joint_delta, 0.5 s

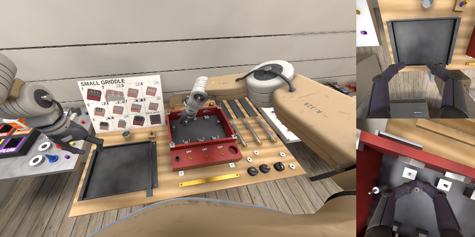R joints 87 5 -121 63 -47 0 -133, 530 -120 887, 27 11 -96, 27 -96 -3, 0, tips 0 -4 143, 0 5 146. L joints 126 38 -125 127 -65 15 -96, 327 272 1053, 0 0 -100, 0 -100 0, 44, tips 0 31 146, 0 -30 147. Torso joints 592. Base. Camera 101 -9 1456, 62 -10 -77, -15 -99 0

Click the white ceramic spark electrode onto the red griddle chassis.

R496492497482503509493500t500531477i500454455 L497498498492501501494500t500500500i500499500 B500500500
